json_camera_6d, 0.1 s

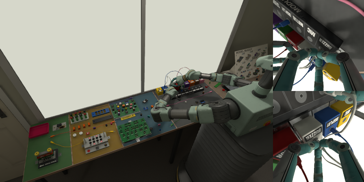R 341 -64 1586, -64 34 69, -66 -70 -27, 4, tips 0 -7 144, 11 5 145, -11 5 145. L 320 27 1522, 18 7 98, -15 99 -4, 3, tips 0 5 142, 11 -4 145, -10 -4 145. Base. Camera 1099, -2 -74 -67
{"right": {"position": [0.341, -0.064, 1.586], "rotation": [-0.398, 0.628, -0.669, -0.661, -0.702, -0.265], "gripper": 0.004, "thumb": [0.000, -0.007, 0.144], "index": [0.011, 0.005, 0.145], "middle": [-0.011, 0.005, 0.145]}, "left": {"position": [0.320, 0.027, 1.522], "rotation": [0.972, 0.141, -0.187, -0.151, 0.988, -0.041], "gripper": 0.003, "thumb": [0.000, 0.005, 0.142], "index": [0.011, -0.004, 0.145], "middle": [-0.010, -0.004, 0.145]}, "base": [0.000, 0.000, 0.000]}

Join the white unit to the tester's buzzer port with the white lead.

{"right": {"position": [0.341, -0.062, 1.589], "rotation": [-0.399, 0.626, -0.670, -0.664, -0.701, -0.260], "gripper": 0.005, "thumb": [0.000, -0.006, 0.144], "index": [-0.013, 0.001, 0.131], "middle": [0.013, 0.000, 0.131]}, "left": {"position": [0.320, 0.029, 1.524], "rotation": [0.972, 0.140, -0.188, -0.152, 0.987, -0.053], "gripper": 0.006, "thumb": [0.000, 0.001, 0.141], "index": [-0.016, 0.003, 0.128], "middle": [0.017, 0.003, 0.128]}, "base": [0.000, 0.000, 0.000]}
